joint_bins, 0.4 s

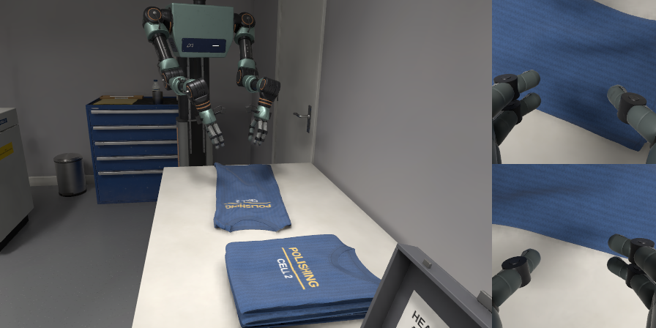R joints 29 -9 64 10 -88 4, 581 -87 188, 5 31 -95, 100 -1 5, 62, tips 0 -40 146, 12 39 146, -12 39 146. L joints 29 -9 63 10 -89 4, 580 86 189, 5 -31 -95, -100 0 -5, 62, tips 0 40 145, 12 -39 146, -12 -39 146. Torso joints 938. Base. Camera 1950 -532 559, -88 37 -31, 39 92 2

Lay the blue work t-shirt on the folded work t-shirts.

127 128 129 128 128 128 126 128 128 128 128 128 128 128 128 128 127 128 129 128 128 128 125 128 128 128 128 128 128 128 128 128 128 161 190 105
